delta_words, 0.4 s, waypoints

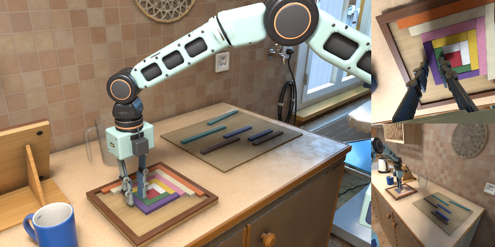R -132 468 664, 0 100 1, 75 0 66, 25. Base. Camera 513, -1 39 92, 100 1 0

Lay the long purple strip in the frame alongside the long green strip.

R right 7 up 17 away 6 ccw 1 open 1 B500500500
